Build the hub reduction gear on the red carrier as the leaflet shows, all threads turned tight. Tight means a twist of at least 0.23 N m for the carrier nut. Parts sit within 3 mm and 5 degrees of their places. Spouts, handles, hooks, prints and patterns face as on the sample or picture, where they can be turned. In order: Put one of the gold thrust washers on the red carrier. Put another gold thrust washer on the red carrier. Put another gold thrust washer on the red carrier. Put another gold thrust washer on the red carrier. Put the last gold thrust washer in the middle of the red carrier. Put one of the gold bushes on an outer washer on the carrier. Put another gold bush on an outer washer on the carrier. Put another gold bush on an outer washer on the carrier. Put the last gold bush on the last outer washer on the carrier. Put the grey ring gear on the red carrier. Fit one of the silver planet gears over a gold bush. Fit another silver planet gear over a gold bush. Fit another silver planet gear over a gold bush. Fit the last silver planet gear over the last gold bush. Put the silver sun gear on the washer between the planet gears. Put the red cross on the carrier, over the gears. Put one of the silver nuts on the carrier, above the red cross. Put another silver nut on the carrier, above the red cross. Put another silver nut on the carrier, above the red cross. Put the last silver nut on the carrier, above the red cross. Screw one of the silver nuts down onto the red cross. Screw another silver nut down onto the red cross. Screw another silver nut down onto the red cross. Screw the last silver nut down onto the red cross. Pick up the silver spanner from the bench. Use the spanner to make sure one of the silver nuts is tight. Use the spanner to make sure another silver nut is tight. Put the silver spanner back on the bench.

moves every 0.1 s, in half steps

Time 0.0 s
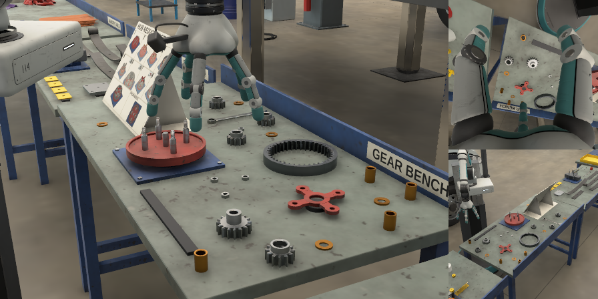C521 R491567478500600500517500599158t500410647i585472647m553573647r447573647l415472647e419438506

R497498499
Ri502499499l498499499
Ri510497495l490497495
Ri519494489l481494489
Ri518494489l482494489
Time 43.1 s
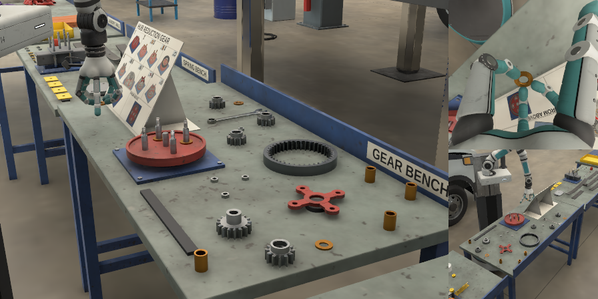C521 R403622676500600500591500542028t500478632i608465634m513518633r487517632l396467637e386464644

R499390498t500506496i497501503m496495496r503495497
R504398495t500507496i494502504m496494496r504495497l500500499
R510410492i495502503r504494496l501501501
R520428487l503501502
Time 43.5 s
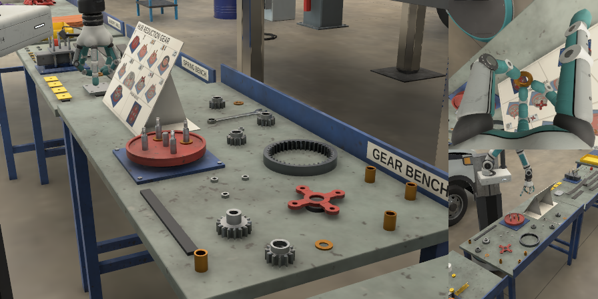C521 R404600675500600500590500543027t500479633i600467640m513518633r487517633l397466637e379449631

R531444478i501500499l506502504
R545462470i502499498r504495496l504501503
R558478464t500506496r503495497l504502503
R569498455m496495497r503496497l503501502
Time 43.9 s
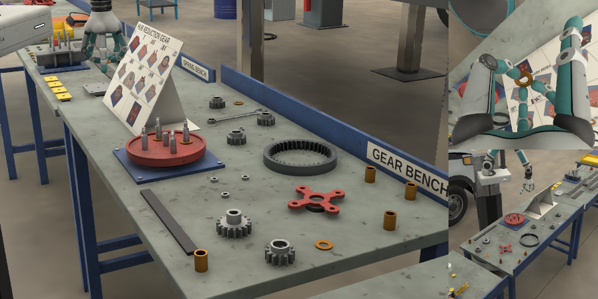C521 R413592669500600500590500543027t500478633i596469643m513518633r487517632l401468641e380444622

R578512450m497495497l501500500
R578520446
R573522442l501500500
R562524434l504501502
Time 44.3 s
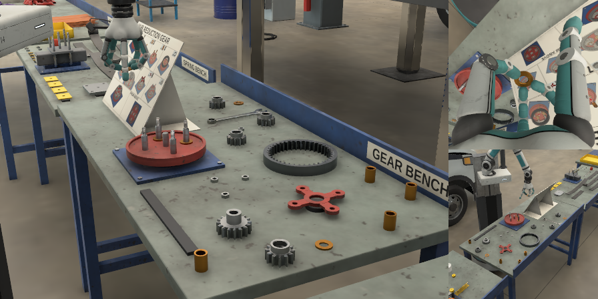C521 R429596658499600500590500543027t500478633i595469643m513518633r487517632l403468641e390447619

R555522429
R547524419l505502502
R542524411
R533526402l504501502
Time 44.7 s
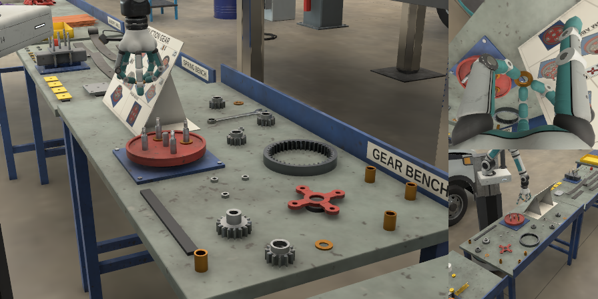C521 R439600643499600500590500543027t500478633i595469643m513518633r488517632l408470644e398449613

R526526399l502501501
R521526397
R516526396
R511526396
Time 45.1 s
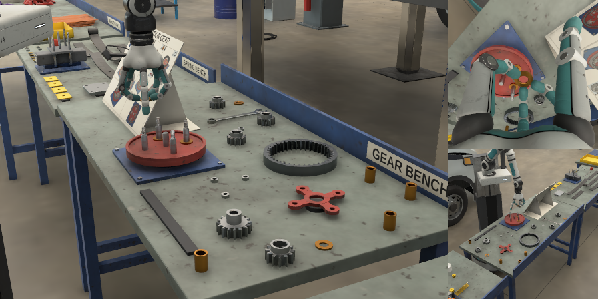C521 R445606622500600501590500543027t500478633i595469643m513518633r488517632l411471645e406452604

R508524398
R503520409
R501516427
R501510452
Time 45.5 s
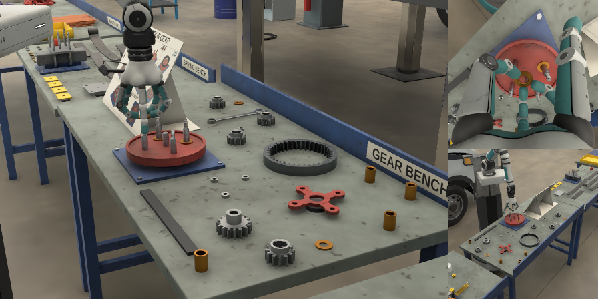C521 R447612600500600501590500543027t500478633i595469643m513518633r488517632l411471645e412454593

R500504470
hold
R497500495
hold
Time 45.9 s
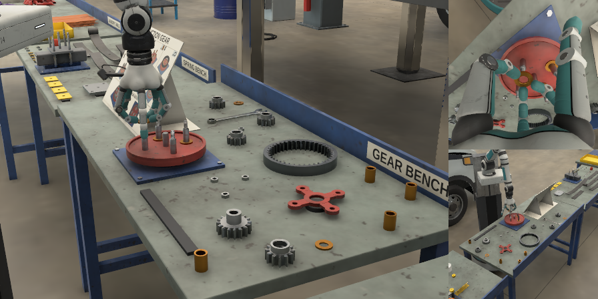C521 R447613596500600500590500543027t500478633i595469643m513518633r488517632l411471645e413454591

R499498498500498500500
hold
hold
R495504498
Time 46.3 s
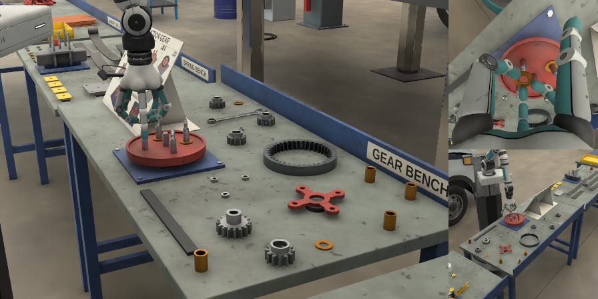C521 R447613596500600500590500544027t500478633i595469643m513518633r488517632l411471645e413454591

R495510498
R495518498
R499526498r502497498
R499532498
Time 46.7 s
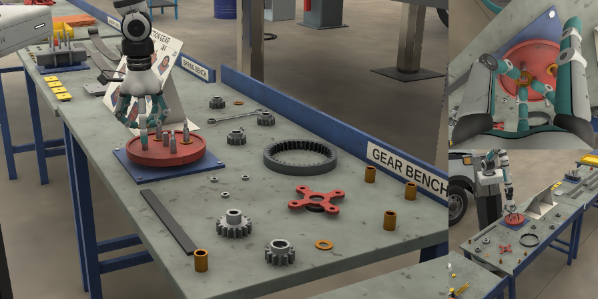C521 R446617596500600500590500544027t500478633i595469643m513518633r487517632l411471645e416457592

R497536499
R496536497
R497534499
R497532499
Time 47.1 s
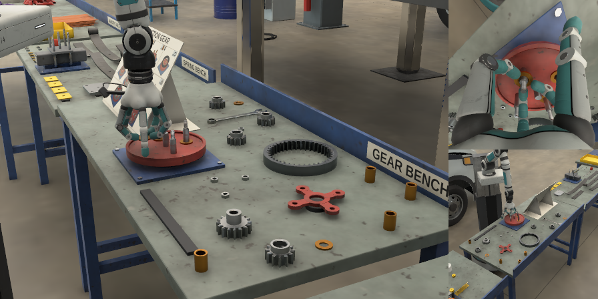C521 R446624596500600500590500544027t500479633i595469643m513518633r487517633l411471645e421464592

R497528499
R497522499
R499516498
R499510498
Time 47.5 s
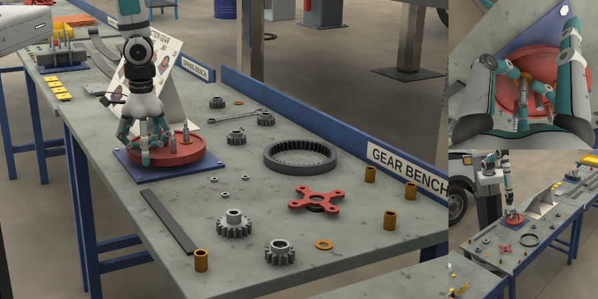C521 R446631596500600500590500544027t500479633i595469643m513518633r487517633l411471645e425468593

R497506499
hold
hold
Rt500504497i504499498m498496497
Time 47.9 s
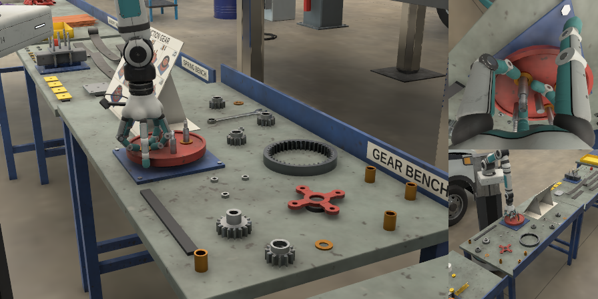C521 R446631596500600500590500544027t500479633i595469643m513518633r487517633l411471645e425469593

Rt500501499i501500499m499499499r501499499
Rt500499500i499500500m500501500r500501500
Ri499500501r499501500
Rt500499500m501501500
Rt500498500m501501500r499502500
Rt500496500i502500499m503503500r498503500l496499498
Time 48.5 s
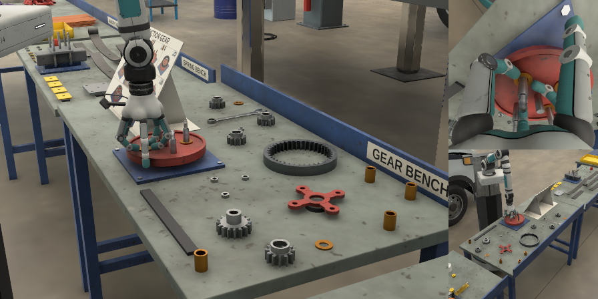C521 R446632596500600500590500544030t500477632i596469643m514519633r486518633l411471645e425469593

Rt500491501i507498495m504505500r496505500l489496494
Rt500491501i509497494l487496492
Rt500492501i511496491l487496492
Rt500494501l488496492
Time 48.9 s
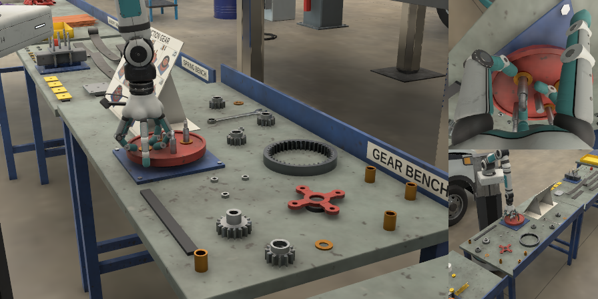C521 R447631596500600500590500544042t500470632i603466638m517523633r483523633l399467638e425469593

R496500497i506498495r500501500l491497493
Rt500498501i506499495m499499499r501499499l493498494
Rt500502500i500501500m498497498r502497498l500500499
R496498497t500503500i496502504m497497498r503497498l506502505
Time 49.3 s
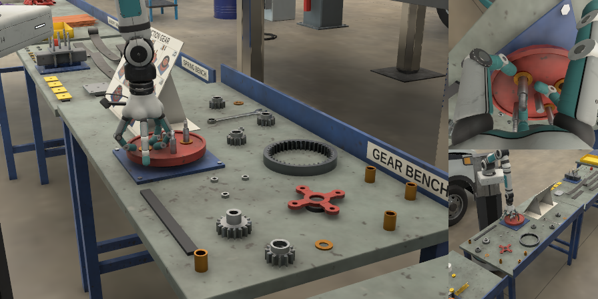C521 R447631596500600500590500544042t500469631i610464631m517523632r483523632l390464631e425469593

R496488497t500503500i494502505l506502505
R499474498i494502505m499499500l506502505
R499448498t500499502i506498494m502503502r498503502l493497494
R499428498i507497493l492497493
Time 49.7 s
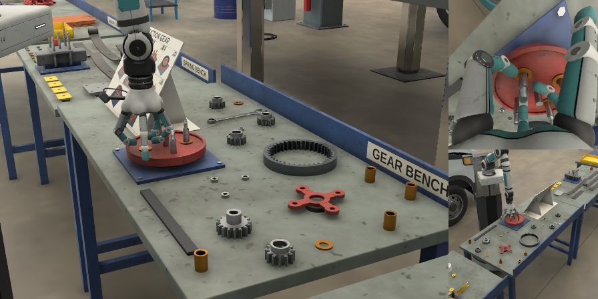C521 R446626596500600500590500544037t500472632i605466636m515521631r485521631l395466636e421464592

R500420496t500499501
R501426490
R509444475
R519466455
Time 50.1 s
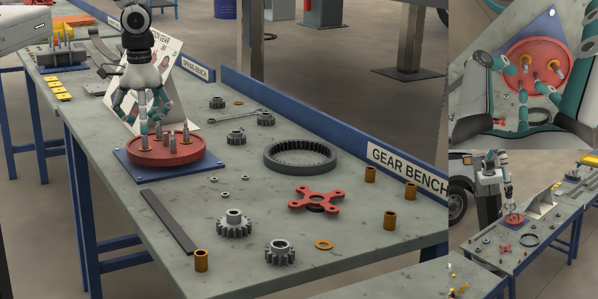C521 R447611593500600500590500544042t500471633i612463629m517524633r483524633l388463629e411453589

R529494436i501500500
R535514422
R537524414
R539526413
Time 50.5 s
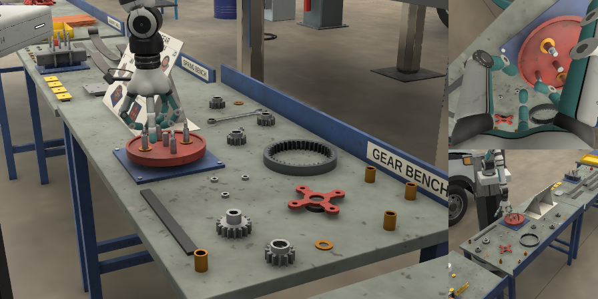C521 R455612578500600501590500544042t500471633i613463629m517524633r483524633l387463629e415456580

R537526414
R537524418
R532520430
R524516444
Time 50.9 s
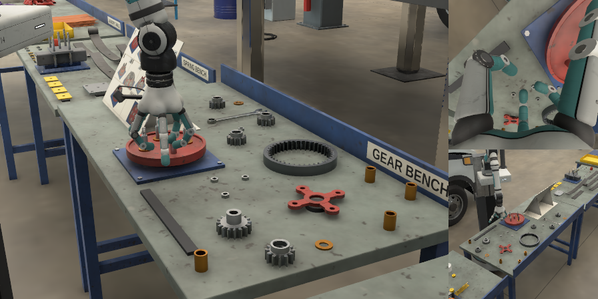C521 R462617562500600501590500544042t500471633i613463629m517524633r483524633l387463629e420463569

R514510463
R508506477
hold
R500498496
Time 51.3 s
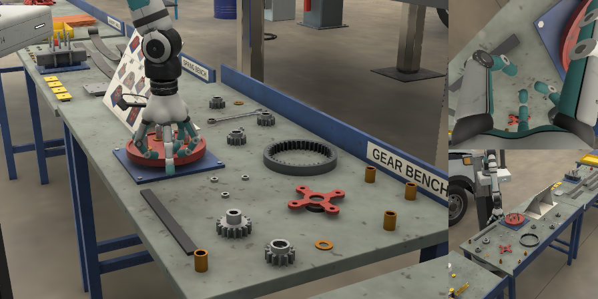C521 R465620555500600500590500544042t500471633i613463629m517524633r483524633l387463629e421466566

hold
hold
hold
B505499500
B513498500
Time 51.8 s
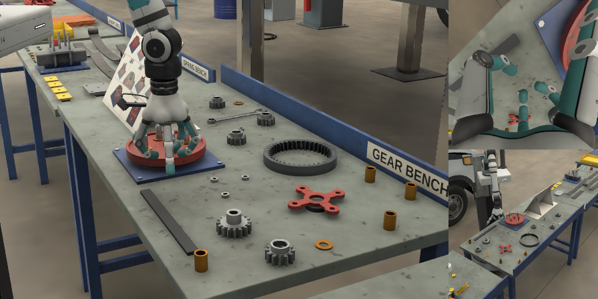C521 R465620555500600500590500544042t500471633i613463629m517524633r483524633l387463629e422466566

B523497500
B531497500
B538496500
B542495501
